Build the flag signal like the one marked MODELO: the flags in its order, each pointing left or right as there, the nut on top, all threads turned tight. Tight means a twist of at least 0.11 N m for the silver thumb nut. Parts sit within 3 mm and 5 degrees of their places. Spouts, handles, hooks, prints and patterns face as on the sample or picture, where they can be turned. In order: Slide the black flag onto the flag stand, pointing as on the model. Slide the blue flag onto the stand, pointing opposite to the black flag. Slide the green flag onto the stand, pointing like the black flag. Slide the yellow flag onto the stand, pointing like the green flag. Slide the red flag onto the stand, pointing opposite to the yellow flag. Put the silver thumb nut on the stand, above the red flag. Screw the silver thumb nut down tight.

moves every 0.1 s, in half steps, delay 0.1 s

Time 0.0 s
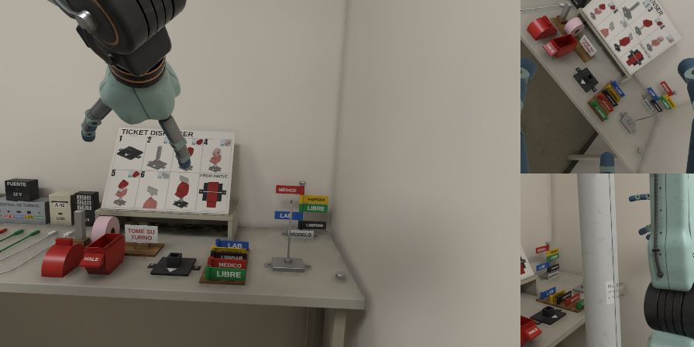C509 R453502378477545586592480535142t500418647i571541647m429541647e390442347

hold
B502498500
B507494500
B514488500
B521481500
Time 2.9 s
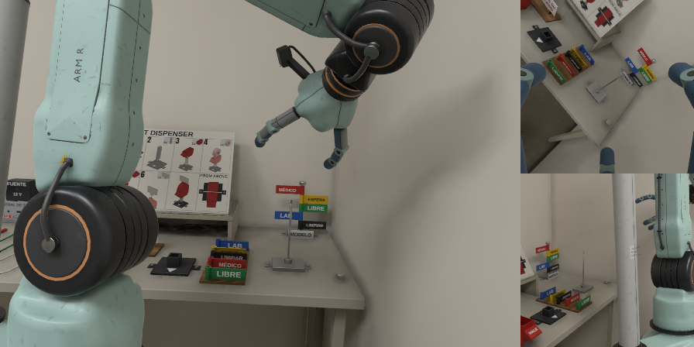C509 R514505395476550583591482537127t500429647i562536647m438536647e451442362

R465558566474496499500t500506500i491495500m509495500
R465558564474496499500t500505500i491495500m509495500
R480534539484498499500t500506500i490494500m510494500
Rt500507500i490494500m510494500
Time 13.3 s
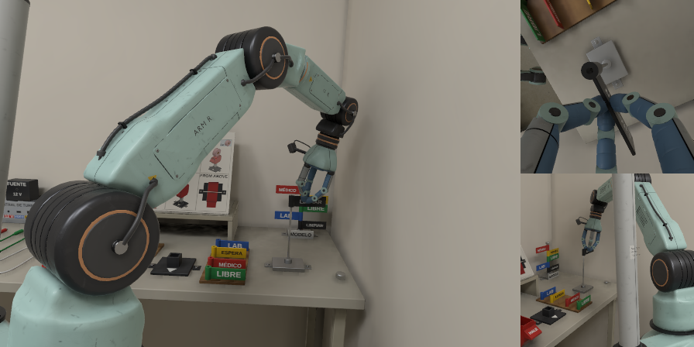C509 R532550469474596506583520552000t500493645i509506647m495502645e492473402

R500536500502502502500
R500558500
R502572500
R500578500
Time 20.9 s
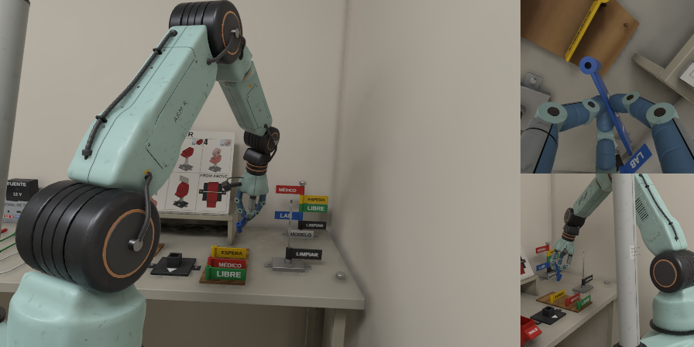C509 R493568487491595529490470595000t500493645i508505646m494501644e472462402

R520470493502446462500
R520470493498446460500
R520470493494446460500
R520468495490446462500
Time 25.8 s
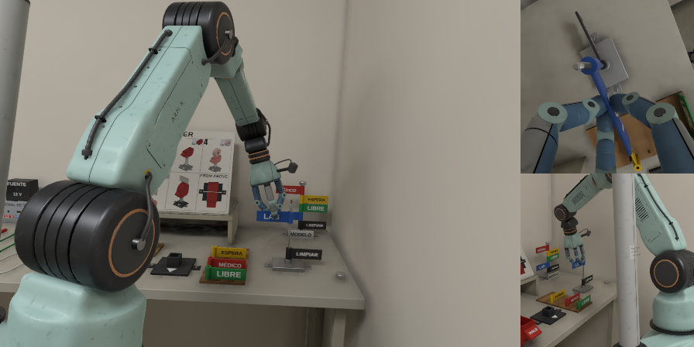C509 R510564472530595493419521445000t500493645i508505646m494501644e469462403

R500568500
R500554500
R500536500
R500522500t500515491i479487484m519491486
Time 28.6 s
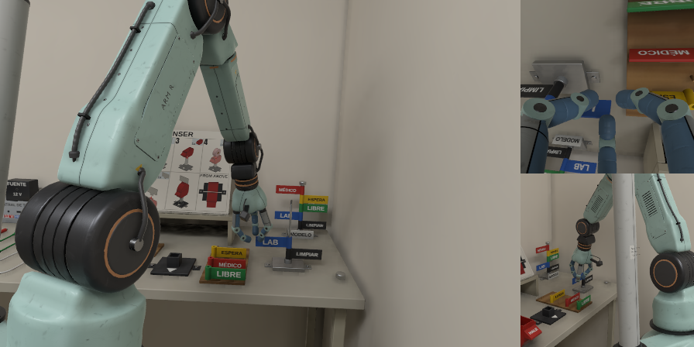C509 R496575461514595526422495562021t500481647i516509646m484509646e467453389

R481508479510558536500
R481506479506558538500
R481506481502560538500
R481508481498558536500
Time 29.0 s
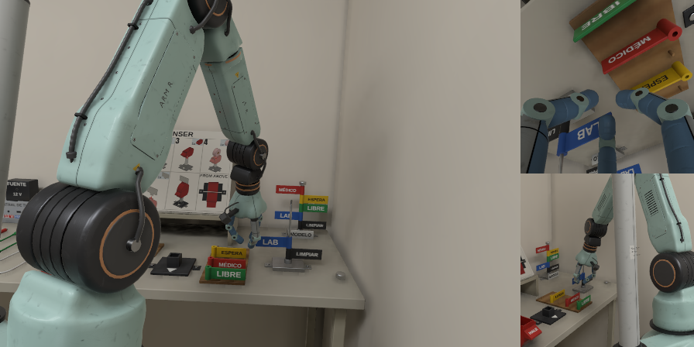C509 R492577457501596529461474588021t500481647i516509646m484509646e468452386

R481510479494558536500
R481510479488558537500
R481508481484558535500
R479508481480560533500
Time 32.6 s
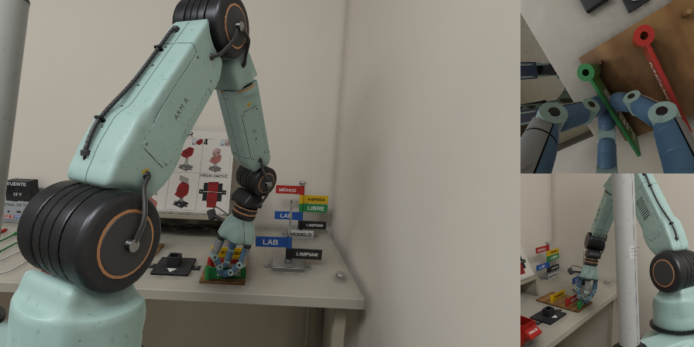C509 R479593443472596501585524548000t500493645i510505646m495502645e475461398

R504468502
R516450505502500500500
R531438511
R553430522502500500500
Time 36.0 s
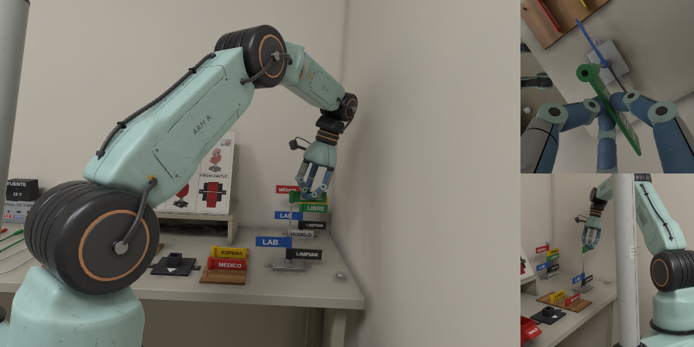C509 R532548469475597505588521542000t500493645i510505646m496502645e492472401

R500510500
R500510500
R498510500
hold
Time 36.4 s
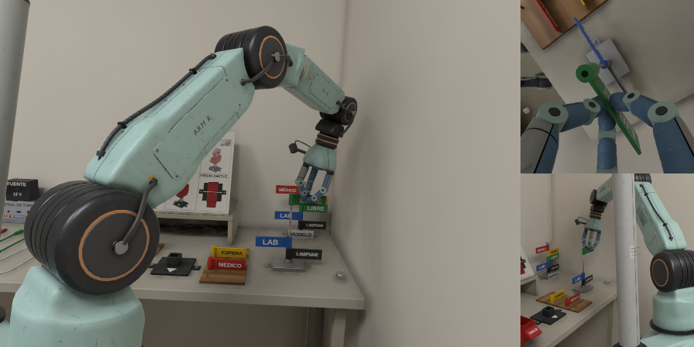C509 R532550469475597505588521542000t500494645i510505646m496502645e492473402

hold
R500500500
hold
R500502500
R500512500
R500526500500502502500
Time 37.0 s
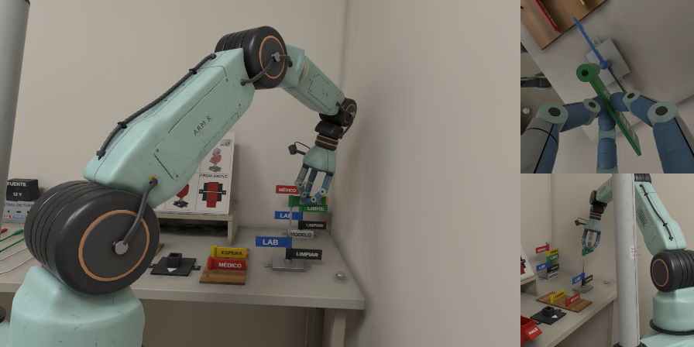C509 R532551469475597505588521542000t500494645i510505646m496502645e492473402

R500544500
R500558500
R500560500
R500558500
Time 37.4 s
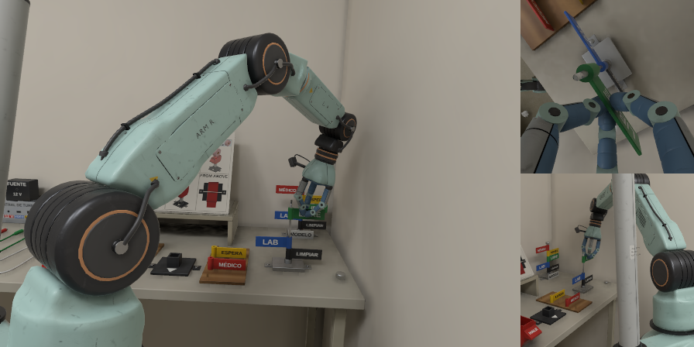C509 R532561469474596505588522541000t500494645i510505646m496502645e493475403

R500550500
R500536500
R500524500
R500516500t500519488m524486479
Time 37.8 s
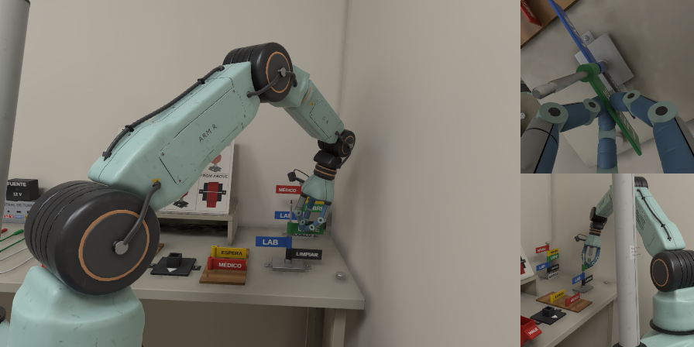C509 R532571469474596505588522541000t500494645i510505646m496502645e495478405

R500508500t500512492i479489485m517490486
R500502500t500499498i493497495m502499496
Rt500490501i504503500m491506501
Rt500490502i505504501m490507502
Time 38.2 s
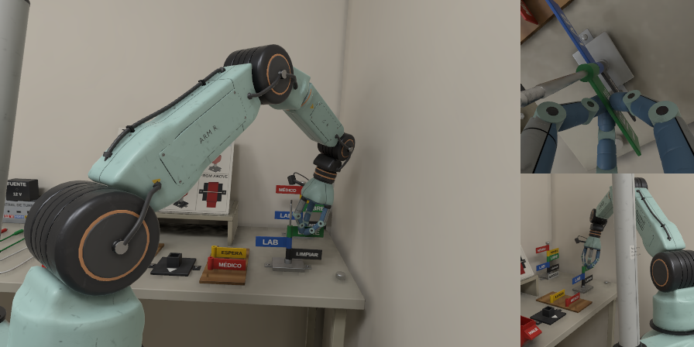C509 R532573469474596505588521541002t500491645i511505646m494502644e495479405

Rt500491502i505504501m490507502
Rt500496501m495503501
Rt500499500i501501500
R500498500t500499500i501501500m499501500
R500484500
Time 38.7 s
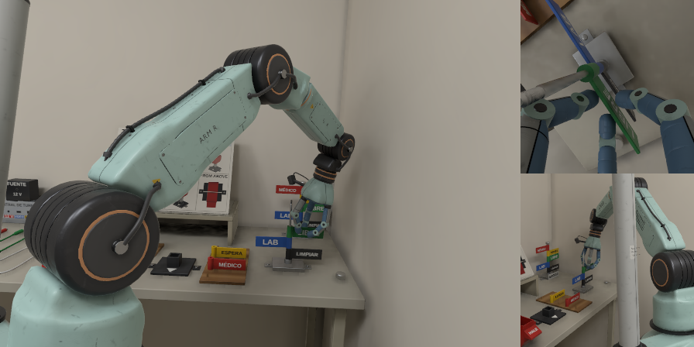C509 R532573469474596505588521541020t500482646i516509647m485509646e495479405

R500468498
R500452494
R495438486
R484426467498498500500
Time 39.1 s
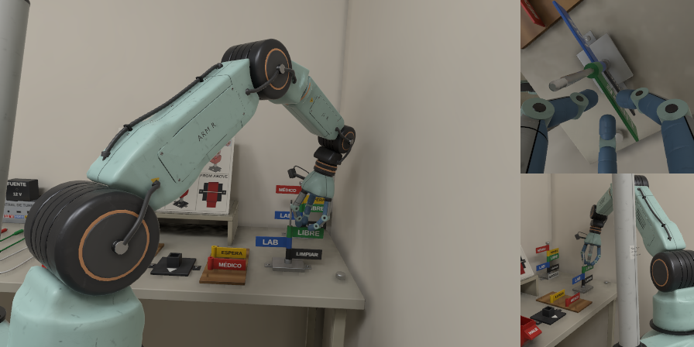C509 R532566469474596505588521541022t500481646i516510647m484510646e494476404

R472426449498498502500
R454442452498496504500
R436466467498496504500
R420496492498496504500
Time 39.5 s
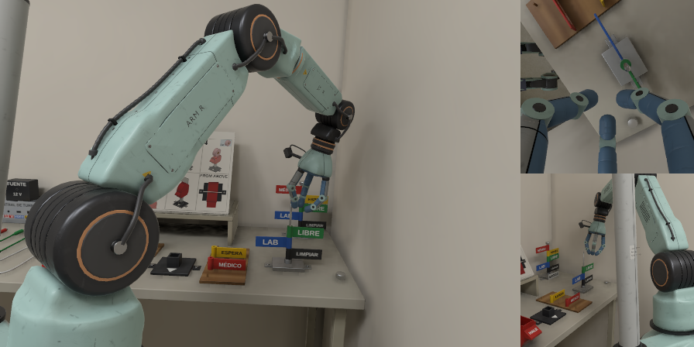C509 R526552460473596504588522543022t500481646i516510647m484510646e487465396

R411524514498496504500
R411546532498496504500
R414558542
R418562544500498502500
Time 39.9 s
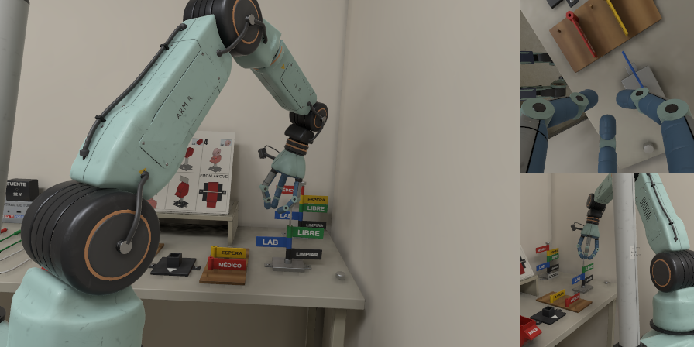C509 R507555462471596503586525545022t500481646i516510647m484510646e480461395

R420564544500496504500
R422566544
R424568540500498502500
R435562531500498502500
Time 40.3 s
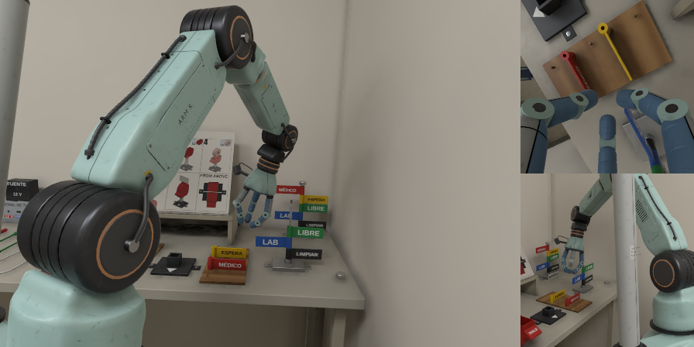C509 R490569471469595501584527547022t500481646i516510647m484510646e476465403

R451558524
R471546515
R486532507
R496516500
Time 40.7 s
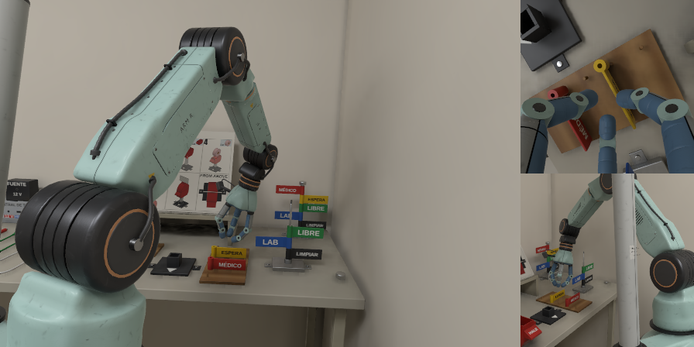C509 R479582477468595501584527548022t500481646i516510647m484510646e474471410

hold
hold
R502512502500498500500
R502524502
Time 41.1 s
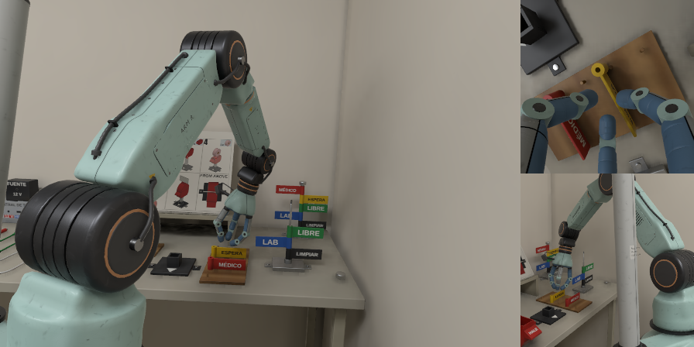C509 R478584477468595501584527548022t500481646i516510647m484510646e474471411

R502530502500498500500
R500528500
R500526500
R500522500
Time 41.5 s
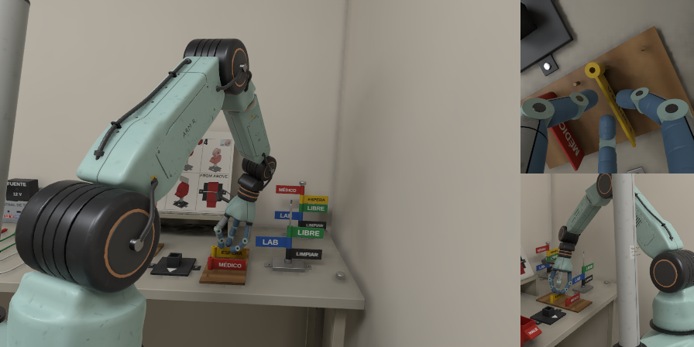C509 R478590477468595500583527549022t500481646i516510647m484510646e475475414

R500514500
hold
hold
Rt500505500i496497500m503498500
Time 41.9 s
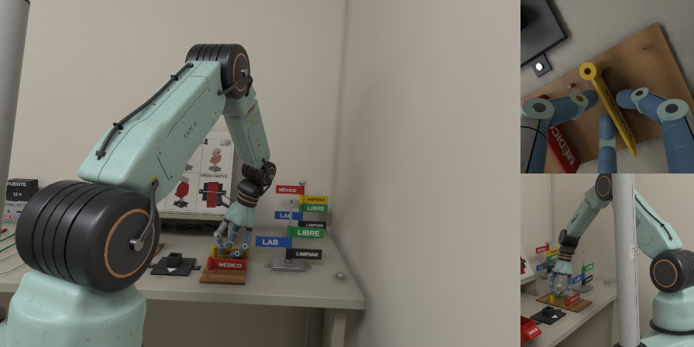C509 R478593477468595501583527549022t500481646i516510647m484510646e476476415

hold
Rt500505500i496497500m503498500
Rt500505500i495497500m504498500
Rt500505500i495498500m504498500
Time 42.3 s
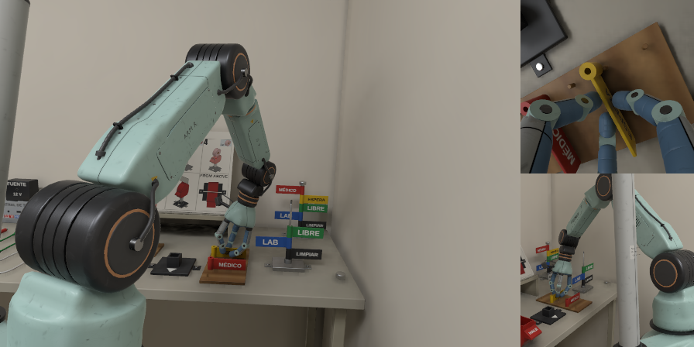C509 R478593477468595501583527549013t500486647i512507647m487508646e476476415

Rt500505500i495497500m504498500
Rt500500499i499500499m504497500
Rt500499500m504497500
Rm505497500
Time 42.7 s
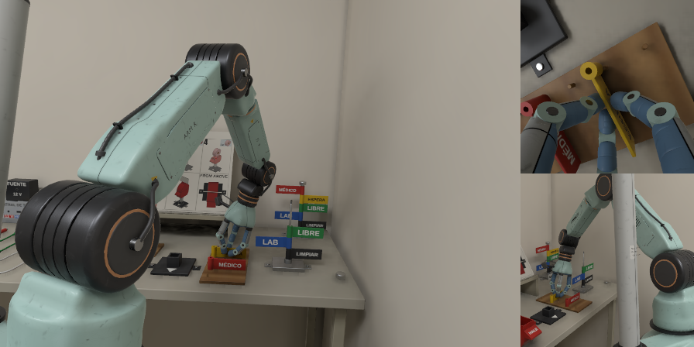C509 R478593477468595501583527549007t500489646i511506647m490505647e476476415

Rm505498499
Rt500504498i494496497m506497497
Rt500513493i483490490m516492489
Rt500520487i473485480m524487480
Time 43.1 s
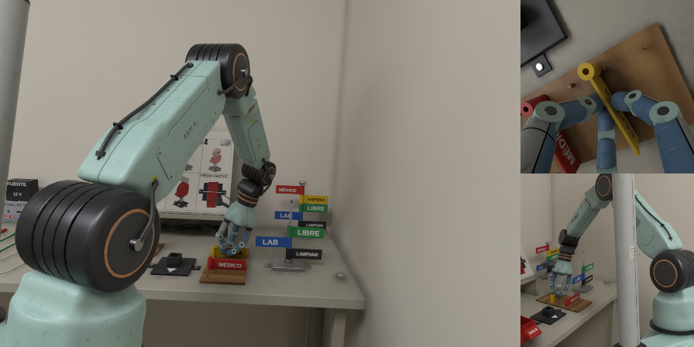C509 R478593477468595501583527549003t500490646i511506647m494502646e476476415

Rt500521487i472484478m526487478
R500498500t500519488m525487479
R500486500
R500470500
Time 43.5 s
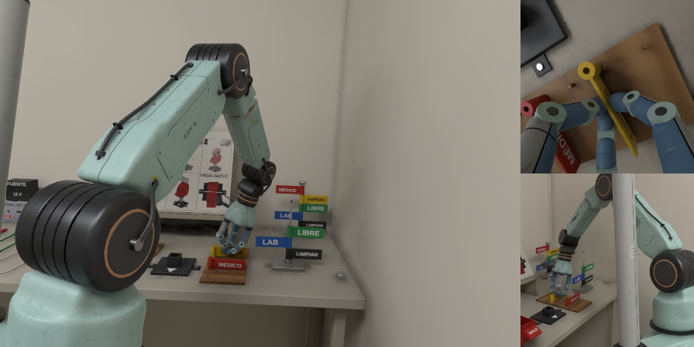C509 R478592477468595501583527549000t500493645i509505646m495501645e476476415

R506454500
R514440499
R532426501
R550416500502500500500
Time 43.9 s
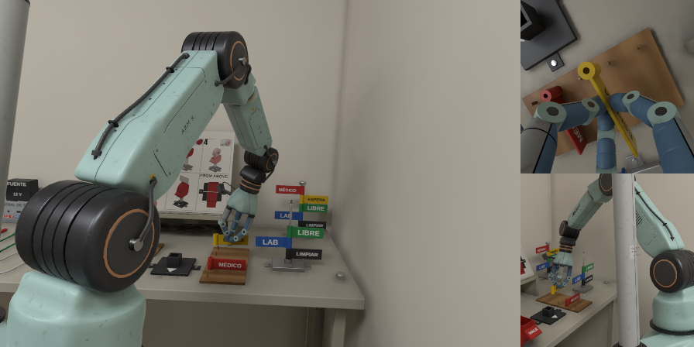C509 R480581477468595501583527549000t500493645i509505646m495501645e475472411

R562414501
R568414503502500500500
R570418503
R574418501502502498500
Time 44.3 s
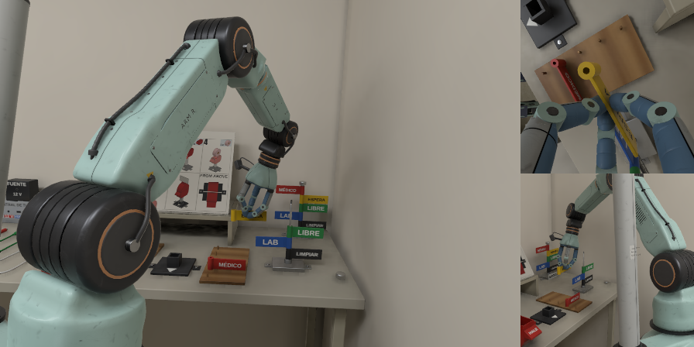C509 R494562477469595503583526549000t500493645i509505646m495501645e478468405

R580426496
R586434490502500500500
R591448480502500500500
R593462468502502500500
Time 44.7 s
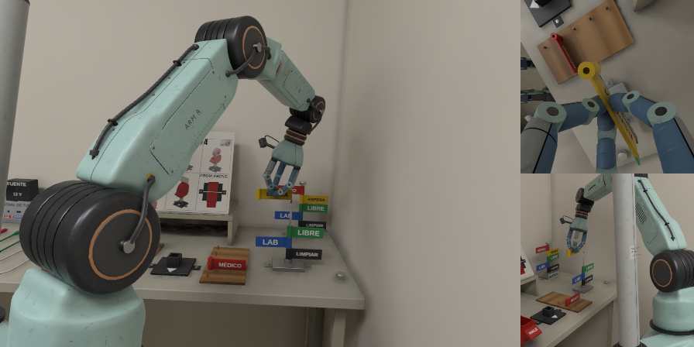C509 R512547476469595504584525549000t500493645i509505646m495501645e483468403

R582480462502502500500
R566494463502500500500
R545504470
R527508477
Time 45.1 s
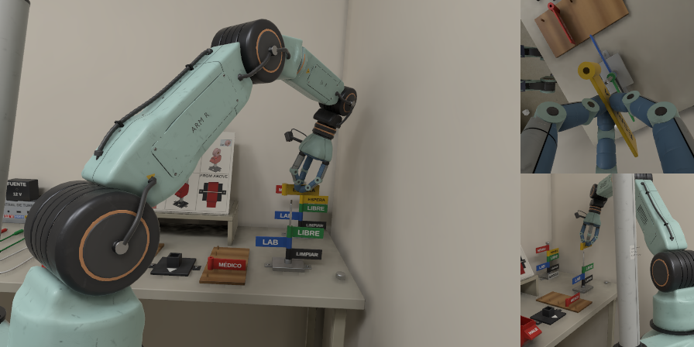C509 R529543468469595506584524549000t500493645i509505646m495501645e490470400

R511506487
hold
hold
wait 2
R502500502500500498500
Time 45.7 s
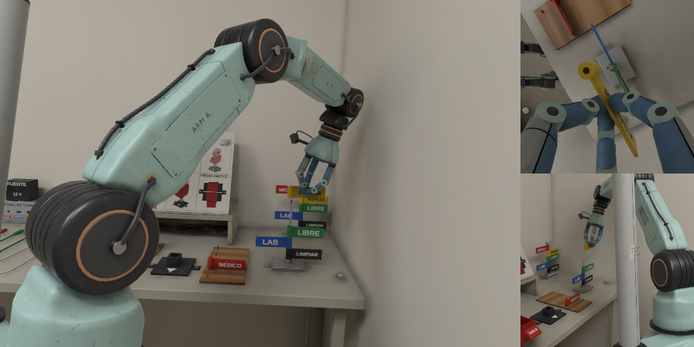C509 R531544466469595506584524549000t500493645i509505646m495501645e492471399

R502500506500502498500
R502502510500502498500
R503502512498502498500
R505504512498502498500
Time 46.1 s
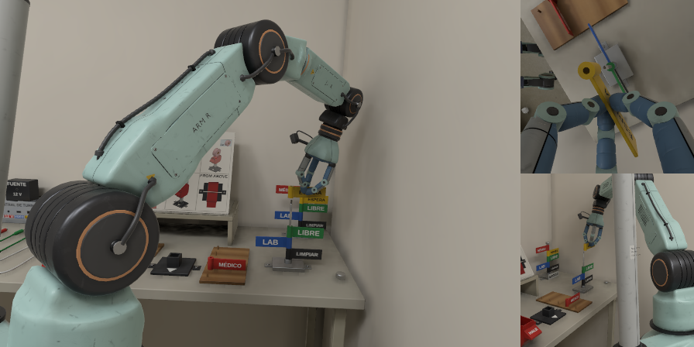C509 R531544467470595506585523548000t500493645i509505646m495501645e492471400

R504504510500502496500
R502506506500502498500
R500508504
R502510502
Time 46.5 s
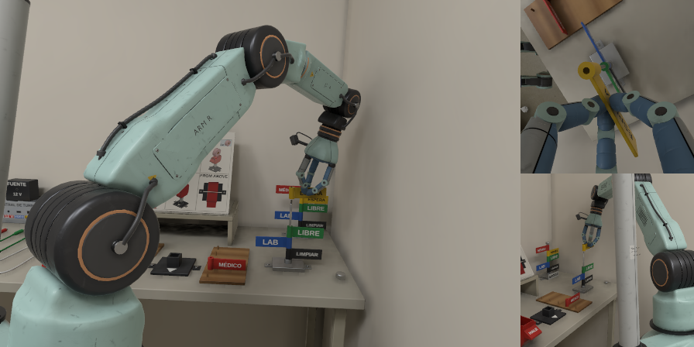C509 R532545469472596506586522546000t500493645i509505646m495501645e492473401

R502512500
R502512498
R502510500
R502510500
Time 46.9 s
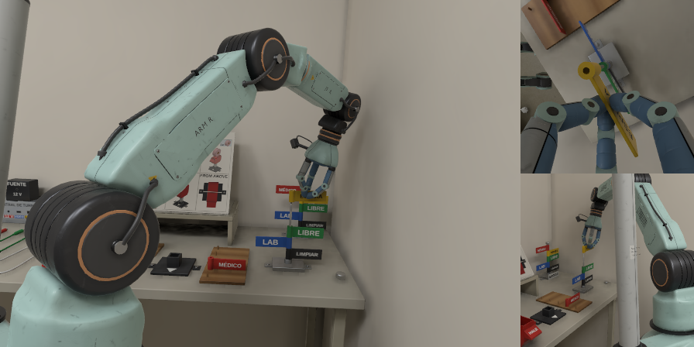C509 R532547469472596505586522546000t500493645i509505646m495501645e493473402

R500512500
R500512500
R498510500
R498508500
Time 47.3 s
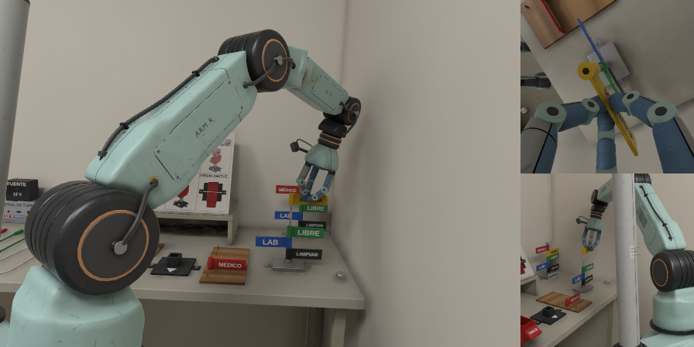C509 R533550469472596506586522546000t500493645i509505646m495501645e493474402

hold
hold
hold
R500512500
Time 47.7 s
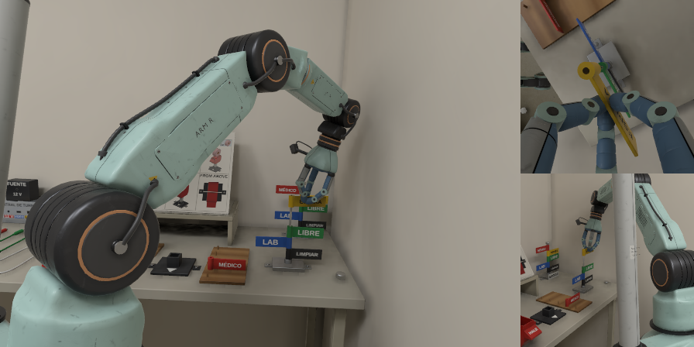C509 R532551469472596505586522546000t500493645i509505646m495501645e493474402

R502526500498502502500
R502540500
R500548500
R500542500
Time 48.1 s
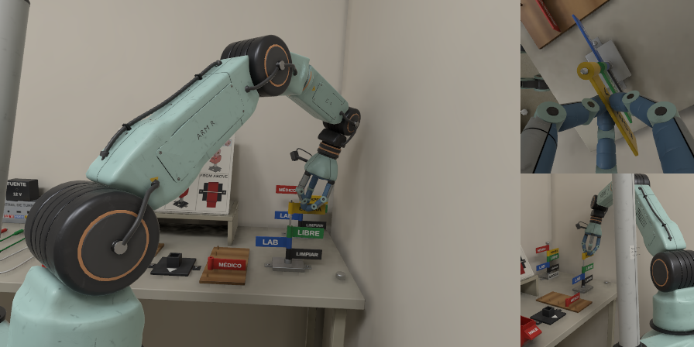C509 R532557469471596505586524545000t500493645i509505646m495501645e494476403

R500530500
R500522500
R500518500i473485479
Rt500512492i480489485m517492486
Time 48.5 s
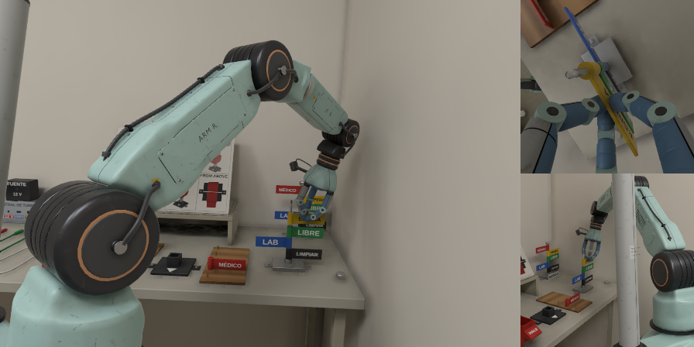C509 R532564469471596505586524545000t500493645i509505646m495501645e495478404

Rt500500498i494497495m502500496
R500500500t500491502i504503500m491507501
Rt500491502i506504501m490507502
Rt500492502i506504501m491507503
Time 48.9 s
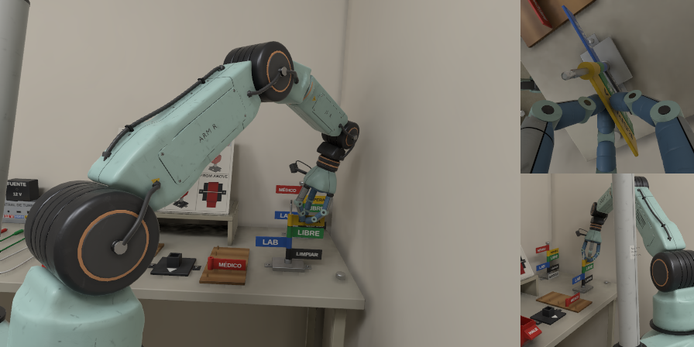C509 R532564469471596505586524545008t500488645i512506646m491504644e495478404

Ri503503501
Rt500499501i501501501m498501501
R500498500t500499500i501501500m499501500
R500484500
R500468500
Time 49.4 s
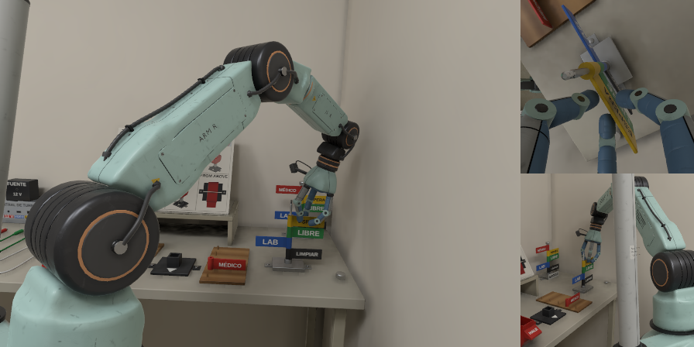C509 R532564469471596505586524545020t500482647i516509647m484509647e495478404

R498458494
R491454482
R478456461
R461462442498498502500
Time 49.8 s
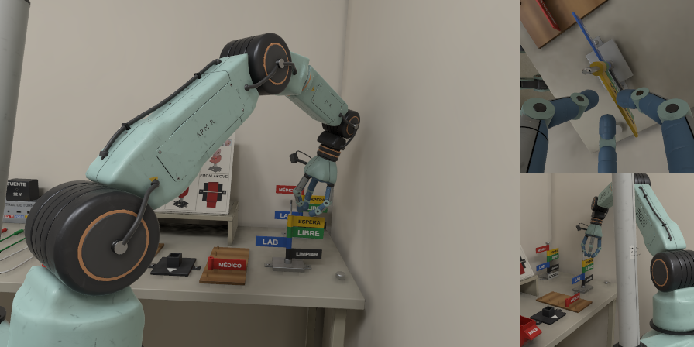C509 R532556468471596505586523545022t500481646i517510647m484510646e493474402

R441482443498498504500
R424508453498498504500
R411536478498498504500
R406556498496498504500
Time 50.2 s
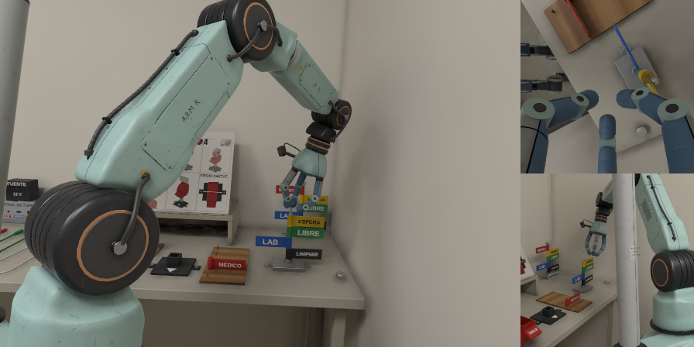C509 R520552456469595504585525546022t500481646i517510647m484510646e485462393

R406566508496498504500
R404568510498498504500
R404566508500498504500
R408566504500498504500
